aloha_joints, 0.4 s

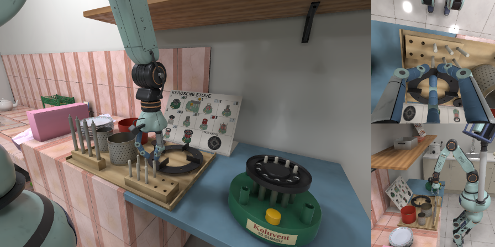R joints 4 25 130 2 18 -73, 353 -28 127, 0 0 -100, 38 92 0, 20, tips 0 -17 147, 16 9 147, -16 9 147. Torso joints 288. Base. Camera -50 -365 406, 83 45 -32, 48 -88 1
[0.075, 0.440, 2.263, 0.028, 0.314, -1.280, 0.14, 0.000, -0.017, 0.147, 0.016, 0.009, 0.147, -0.016, 0.009, 0.147, 0.288, 0.000, 0.000, 0.000]

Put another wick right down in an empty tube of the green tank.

[0.074, 0.521, 2.257, 0.036, 0.237, -1.287, 0.05, 0.000, -0.012, 0.146, 0.011, 0.006, 0.146, -0.011, 0.007, 0.146, 0.288, 0.000, 0.000, 0.000]
